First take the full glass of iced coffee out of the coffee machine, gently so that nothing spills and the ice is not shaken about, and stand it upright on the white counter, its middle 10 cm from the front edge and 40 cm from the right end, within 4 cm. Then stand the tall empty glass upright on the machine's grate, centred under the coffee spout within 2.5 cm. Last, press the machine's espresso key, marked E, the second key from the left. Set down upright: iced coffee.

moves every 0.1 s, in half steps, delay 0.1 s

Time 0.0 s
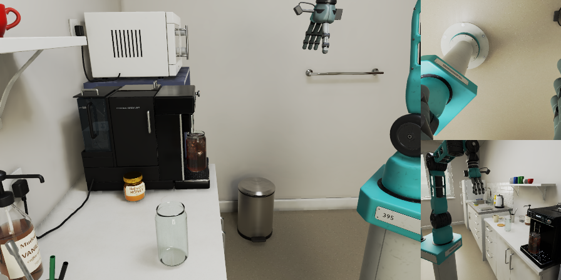C520 R582512499492600504495496600106t500436622i519562623m500562623r481562623

hold
R494500500500498500500t500503500i500496500m500496500r500496500
R491504501501494503500t500505500i500495500m500495500r500495500
R497508503501492503500
R499510502504492501500t500505501i500499500m500499500r500499500
R495512502506488502500t500499500
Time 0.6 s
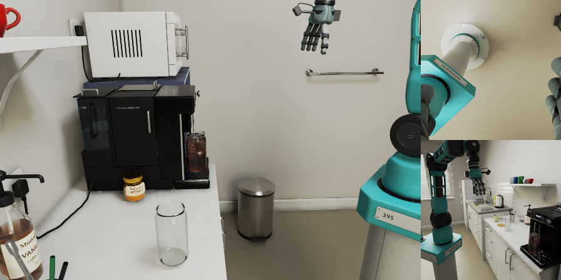C520 R581513499491600502491497600102t500441622i519557623m500557623r481557623

R483528504510470508500t500502500i500498500m500498500r500498500
R471546508514448512500t500510502i500494501m500494501r500494501
R460560514518430514500t500501500i500499500m500499500r500499500
R451568515521420517500t500498499i500502500m500502500r500502500
R449572514525418519500i500503499m500503499r500503499
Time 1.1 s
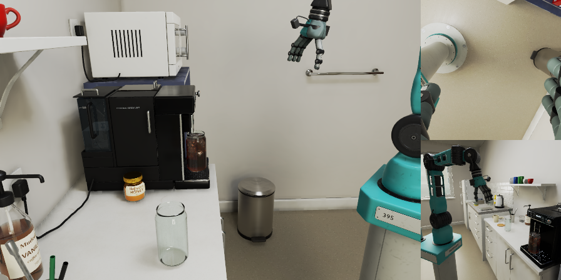C520 R573525501480598506450484585095t500445623i519555624m500555624r481555624

R449574514528418517500
R448574516533418515500
R447574515536418517500
R447574513539422516500
R449574514542424514500
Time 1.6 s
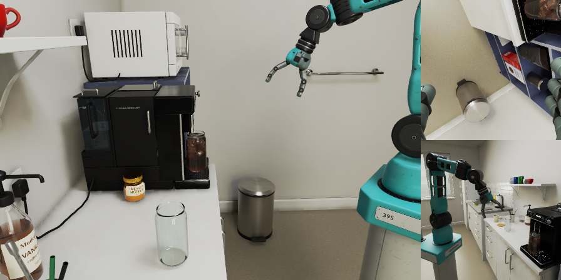C520 R558545506458590509411457518101t500442622i519557623m500557623r481557623

R449572514546426514500
R450572517548428515500
R449572514551430514500
R449574514555432513500
R449574514559434513500
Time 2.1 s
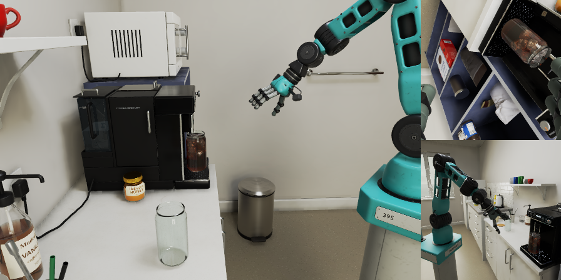C520 R544566509440579512433458440101t500442622i519557623m500557623r481557623

R450572517560438511500
R454564514555446509500
R463554511546458508500
R475538507534470507500
R485522505520482504500
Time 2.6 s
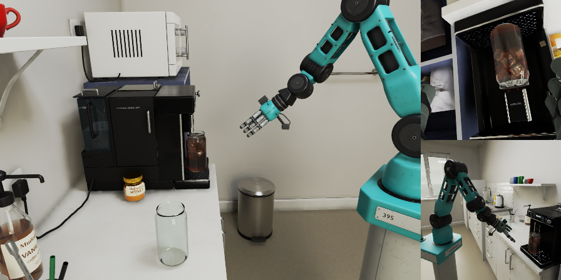C520 R532583513426566514476494403101t500442622i519557623m500557623r481557623

R493508501510492502500
hold
hold
R492504499
R478512496
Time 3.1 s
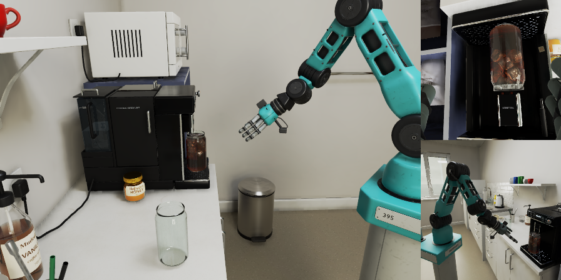C520 R530585514425564514482500402101t500442622i519557623m500557623r481557623

R458522492
R438530488
R422540486
R412542484
R409536490
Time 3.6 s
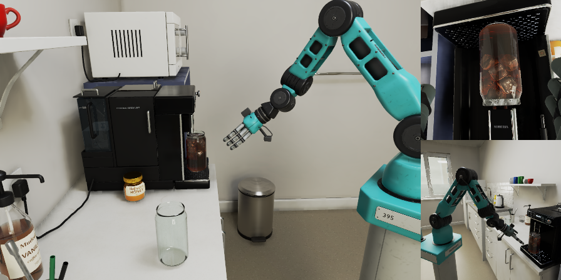C520 R514593511425565514482500402101t500442622i519557623m500557623r481557623

R414528500
R429520506
R441512507
R449510510
R451510509
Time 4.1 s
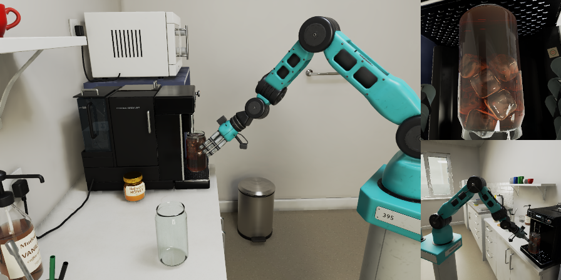C520 R494599511425565514482500402101t500442622i519557623m500557623r481557623

R461506506
R473504504499500502500
R486502503
hold
hold
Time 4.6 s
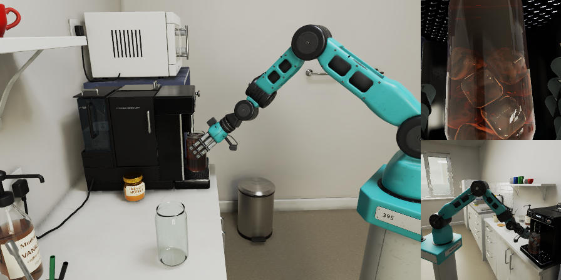C520 R486601513425564514482500402101t500442622i519557623m500557623r481557623

hold
R498500499t500504500i500496500m500496500r500496500
R496500500t500506500i500495500m500495500r500495500
R496500500i500495500m500495500r500495500
R496500500i500495500m500495500r500495500
Ri500495500m500495500r500495500
Rt500501500i500495500m500495500r500495500
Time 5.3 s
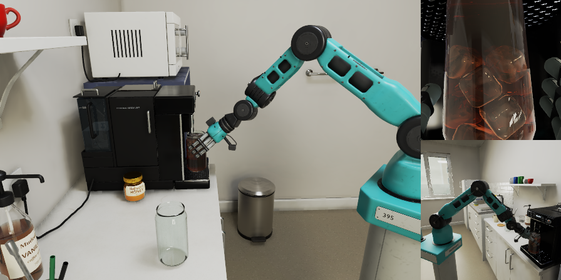C520 R485601513424564514482500402089t500447622i519551623m500551623r481551623

Rt500502500i500495500m500495500r500495500
Rt500503500i500495500m500495500r500495500
Rt500504499i500495500m500495500r500495500
Rt500504499i500495500m500495500r500495500
Rt500504500i500495500m500495500r500495500
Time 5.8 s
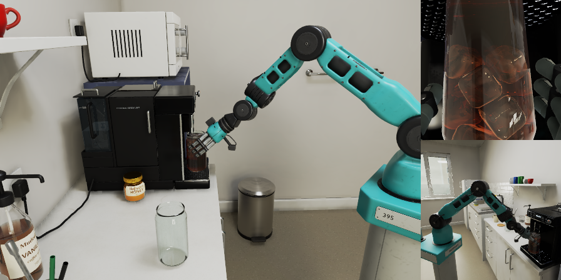C520 R485601513424564514482500402079t500450622i519544623m500544623r481544623

Rt500504500i500495500m500495500r500495500
Rt500505500i500495500m500495500r500495500
Rt500501500i500495500m500499500r500499500
Ri500499500
Rt500505500i500498500m500498500r500498500
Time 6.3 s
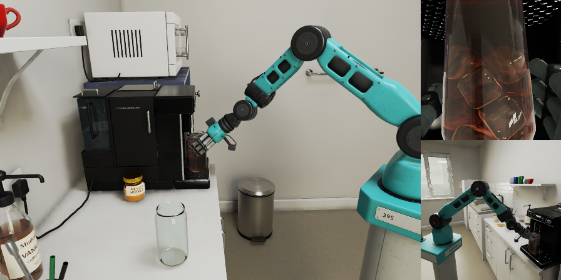C520 R485601513424564514482500402072t500453622i519538623m500540623r481539623

Rm500497500
Rr500497500
hold
hold
Rt500514500i500493500m500492500r500492500
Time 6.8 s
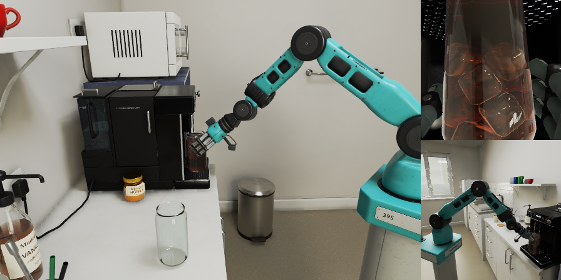C520 R485601513424564514482500402071t500454621i519538623m500540623r481539623

Rt500527497i500486499m500485499r500485499
Rt500540491i500479497m500478497r500478497
Rt500542490i500477497m500477497r500477497
Rt500542489i500477496m500476496r500477496
Rr500476496
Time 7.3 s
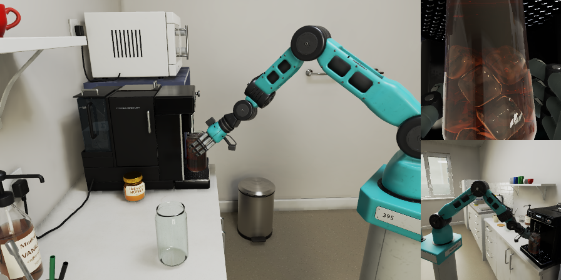C520 R485601513425564514482500402068t500456621i519537623m500539623r481538623

Rt500542489
R500496500
R500494500
R500492500500500500500
R501494498
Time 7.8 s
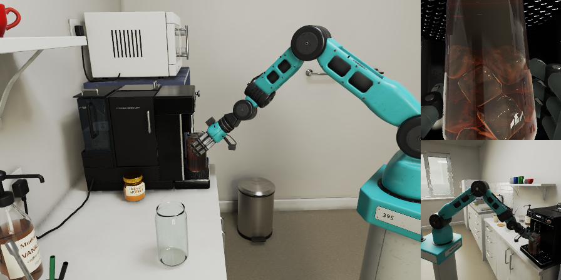C520 R485601513425564514482500402068t500456621i519537623m500539623r481538623

R503494499
R505494498
R507494499
R508496497
R510498496
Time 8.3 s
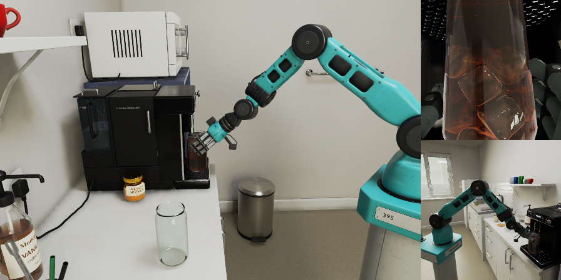C520 R486600513425565514482500402068t500457621i519537623m500539623r481538623

R511494494
R512494492
R512496492
R510496491
R510496491
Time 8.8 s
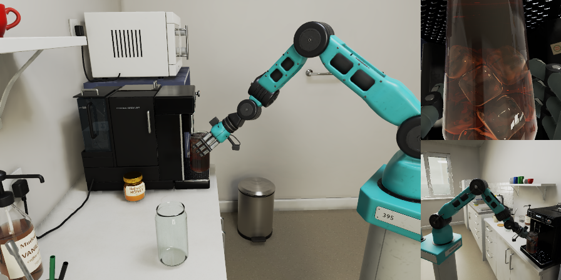C520 R488600511425565514482500402068t500457621i519537623m500539623r481538623

R510496491
R509496493
R508496490
R508496490
R508494490
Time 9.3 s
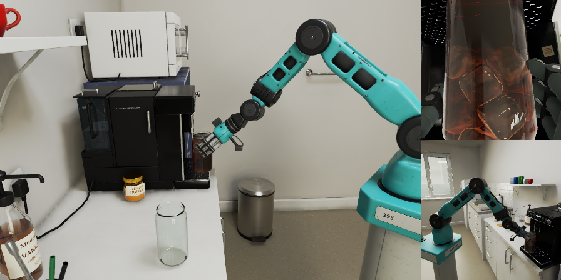C520 R491600508425565514482500402068t500457621i519537623m500539623r481538623

R508494490
R507494488
R506494490
R506494490
R507494488
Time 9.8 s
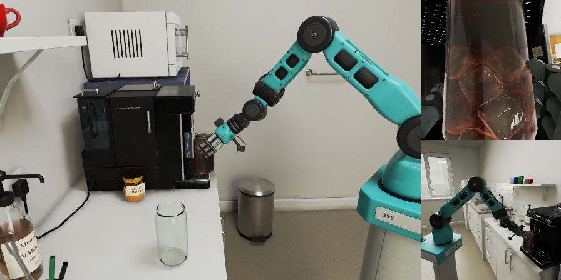C520 R492599506425564514482500402068t500457621i519537623m500539623r481538623

R507494488
R504496489
R504496489
R505496487
R504496489
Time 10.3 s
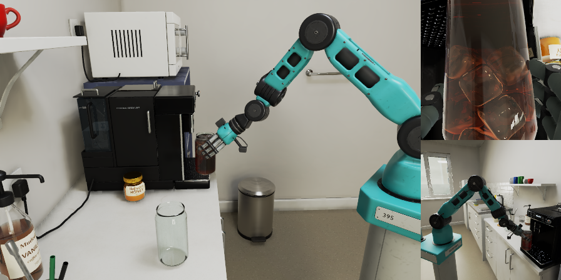C520 R494599502425565514482500402068t500457621i519537623m500539623r481538623

R504498489
R505498487
R505496487
R503496488
R503498488
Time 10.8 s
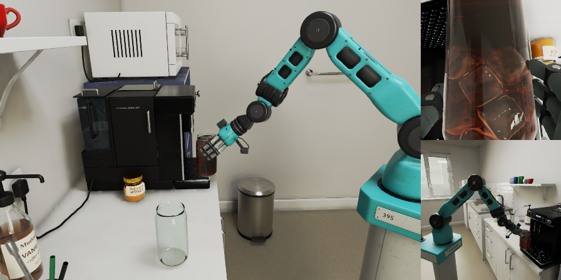C520 R495599499425564514482500402068t500457621i519537623m500539623r481538623

R505498487
R504496489
R503496488
R503496488
R503496488
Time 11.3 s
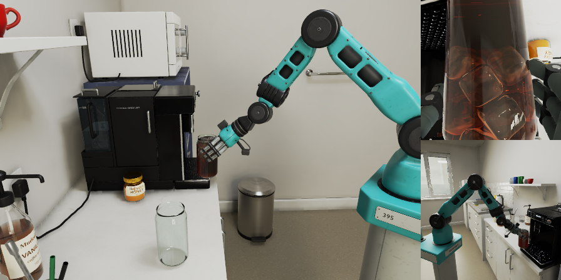C520 R496599496425565514482500402068t500457621i519537623m500539623r481538623

R502496490
R503496493
R502496494
hold
R501498498
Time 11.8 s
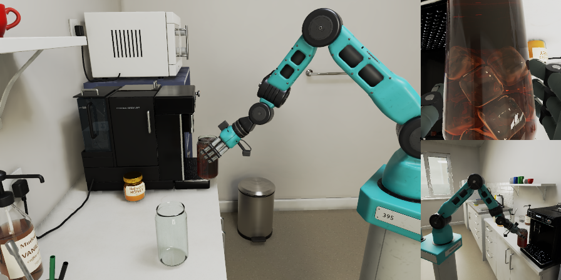C520 R496599493425565514482500402068t500457621i519537623m500539623r481538623

hold
hold
hold
hold
R501496498
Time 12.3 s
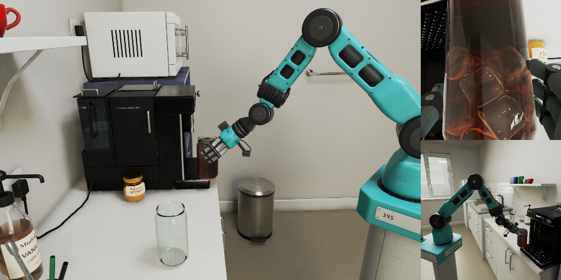C520 R496599493425565514482500402068t500457621i519537623m500539623r481538623

R501496496
R502496494
R501496492
R502496490
R502498490
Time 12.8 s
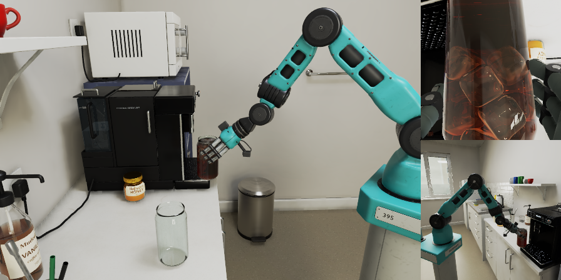C520 R496599492425565514482500402068t500457621i519537623m500539623r481538623

R503498488
R503496486
R503496488
R501498487
R501498487
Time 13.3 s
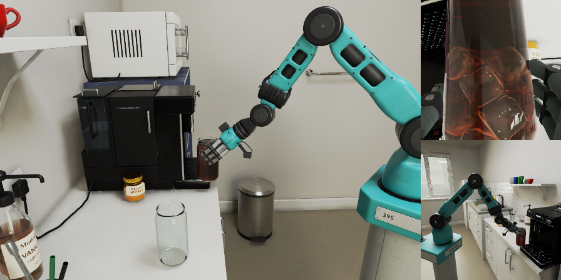C520 R496599489425564514482500402068t500457621i519537623m500539623r481538623

R501496487
R503496488
R501496487
R501496487
R501496487
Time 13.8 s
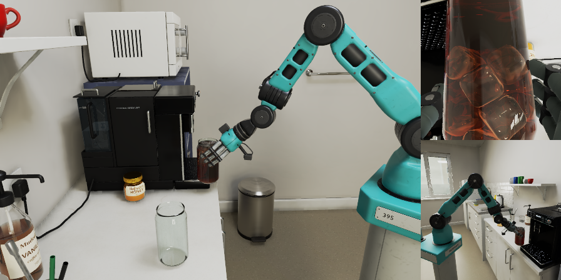C520 R496599485425564514482500402068t500457621i519537623m500539623r481538623

R503496488
R503496488
R501496487
R499496487
R501498487
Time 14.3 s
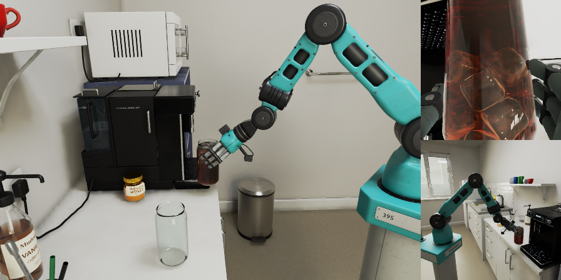C520 R496599482425565514482500402068t500457621i519537623m500539623r481538623

R501498487
R501496487
R499496487
R498496488
R498498488
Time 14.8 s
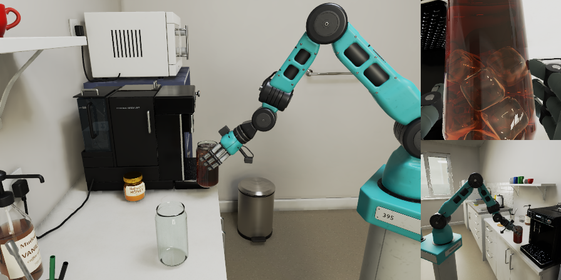C520 R496599478425564514482500402068t500457621i519537623m500539623r481538623

R498498488
R499498487
R499496487
R498498488
R498498488
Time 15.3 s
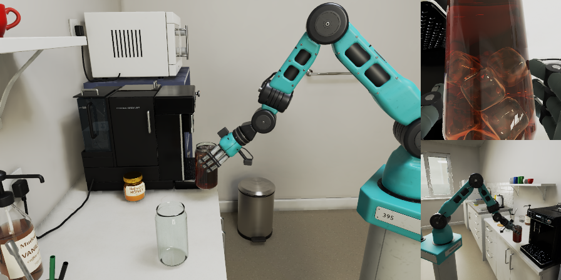C520 R495599475425564514482500402068t500457621i519537623m500539623r481538623

R496498488
R496498488
R496500488
R496500488
R496500488
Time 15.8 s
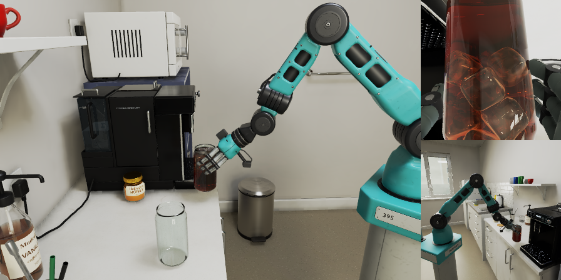C520 R494599472425565514482500402068t500457621i519537623m500539623r481538623

R497500490
R497500490
R497498490
R499498493
R500498496
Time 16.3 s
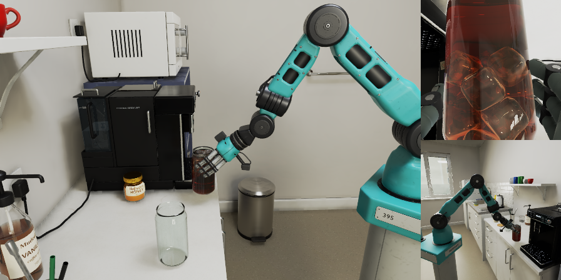C520 R493600469425564514482500402068t500457621i519537623m500539623r481538623

R499498497
R499498497
hold
hold
hold
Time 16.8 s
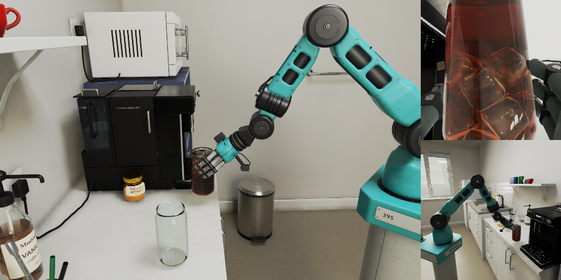C520 R493600468425564514482500402068t500457621i519537623m500539623r481538623

hold
R501498498
R500498496
R500498496
R499498493
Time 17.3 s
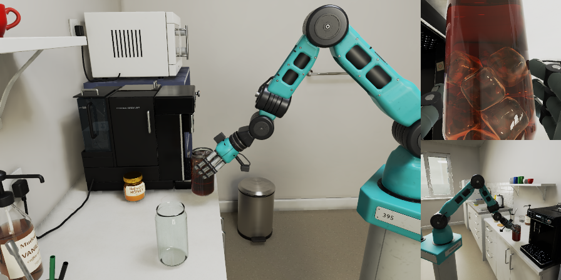C520 R492601468425564514482500402068t500457621i519537623m500539623r481538623

R497500490
R497500490
R497500490
R496502490
R496502490
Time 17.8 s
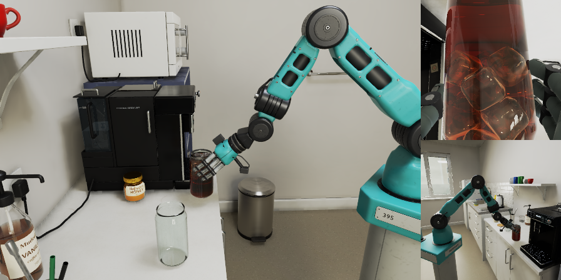C520 R492601465425564514482500402068t500457621i519537623m500539623r481538623

R496502488
R496502488
R496502488
R496500490
R496502490
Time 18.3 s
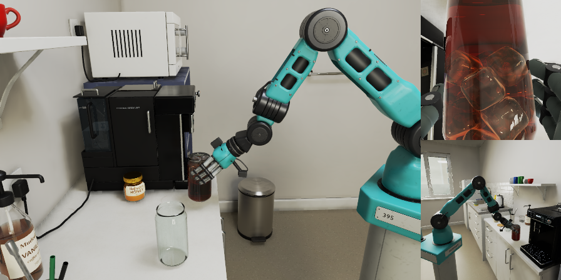C520 R490603462425564514482500402068t500457621i519537623m500539623r481538623

R496502490
R494502487
R494502487
R496502490
R496502490
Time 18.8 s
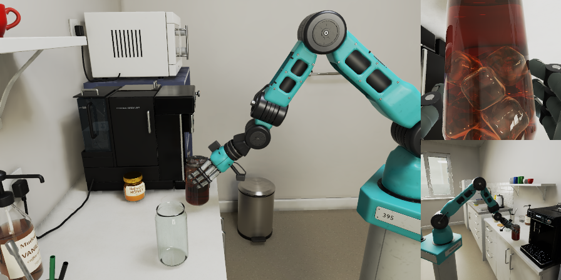C520 R488604459425564514482500402068t500457621i519537623m500539623r481538623

R496502488
R496502488
R496502490
R496502490
R496500490
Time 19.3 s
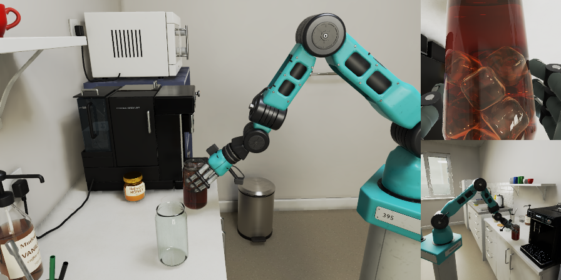C520 R487606456425564514482500402068t500457621i519537623m500539623r481538623

R494500489
R494502489
R496502490
R496500490
R496500490
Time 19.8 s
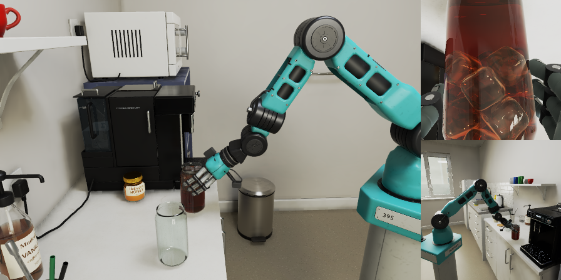C520 R485607453425564514482500402068t500457621i519537623m500539623r481538623

R496502488
R496502488
R494500489
R496498490
R496500490
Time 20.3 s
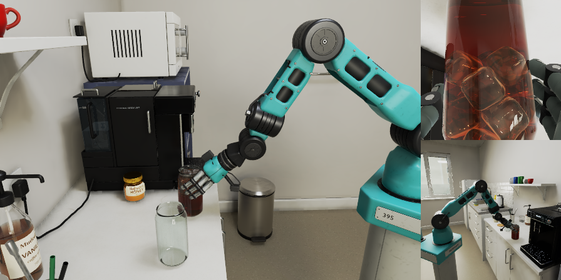C520 R483608450425564514482500402068t500457621i519537623m500539623r481538623

R497500492
R498498495
R498498495
hold
R501498498
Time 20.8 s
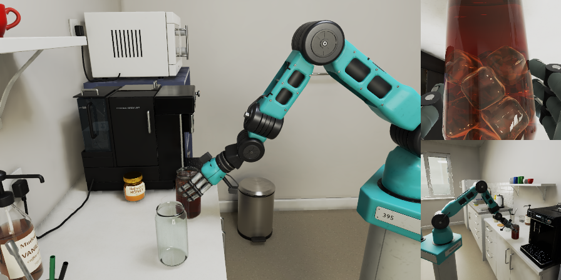C520 R482609448425564514482500402068t500457621i519537623m500539623r481538623

R501500498
R501502498
R502502501
R502502501
hold
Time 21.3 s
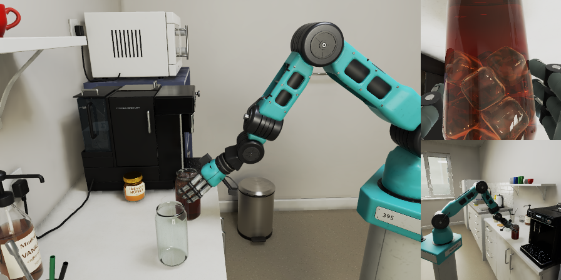C520 R482610448425564514482500402068t500457621i519537623m500539623r481538623

hold
R502504501t500537493i500480498m500479498r500480498
Rt500517502i500496502m500494502r500495502
Rt500494502i500511501m500512501r500513501
Rt500486501i500518500m500514500r500515500
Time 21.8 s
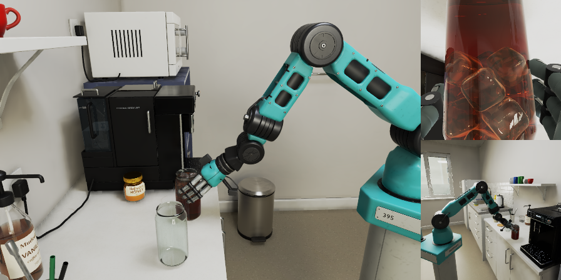C520 R482610448425564514482500402069t500457621i519538623m500540623r481539624

Rt500484499i500520498m500517498r500518498
Rt500487498i500512498m500510498r500511498
R500500500t500494499i500504499m500505499r500505499
Rm500501500
hold
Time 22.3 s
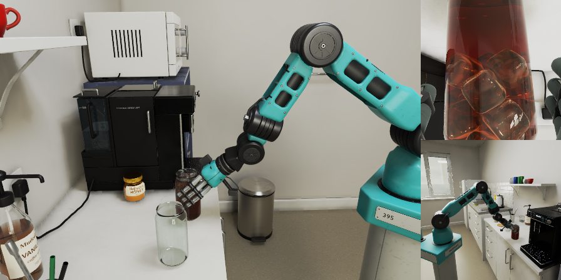C520 R482610448425564514482500402100t500442622i519557623m500557623r481557623

hold
R505500498
R514498497
R532496496
R551494490t500501500
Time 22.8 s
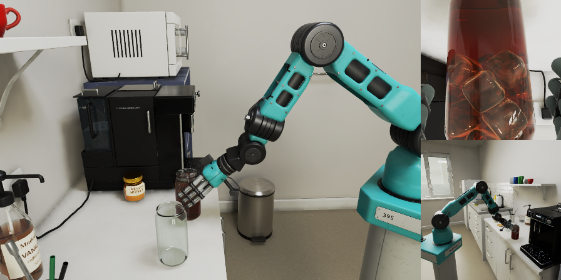C520 R484610448425564514482500402102t500441622i519557623m500557623r481558623

R569494484
R581492481499498497500
R578492473499494497500
R561492460501492498500
R542494444500486500500
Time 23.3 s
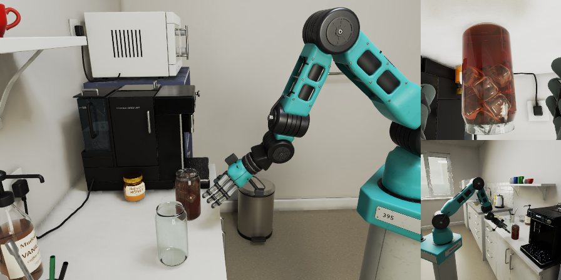C520 R502608443425565512484500401101t500442622i519557623m500557623r481558623

R523496427500480500500
R505496416500476500500
R497496406501474498500
R492496411501474498500
R492498422500476500500
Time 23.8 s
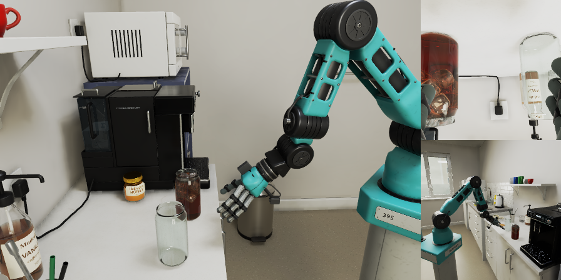C520 R508607422424565498503500400101t500442622i519557623m500557623r481558623

R495500442500482500500
R498500462498488499500
R497498481
R499498493500498500500
hold
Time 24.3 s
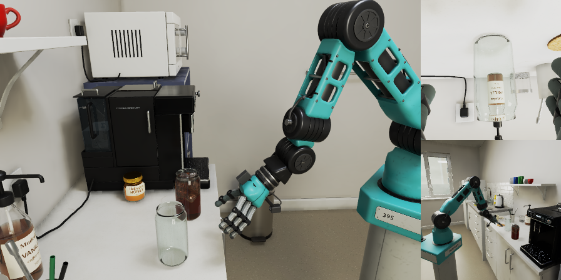C520 R506606408426566487517500402101t500442622i519557623m500557623r481558623

hold
hold
R492502499
R480504496
R464506492499500502500
R448506490
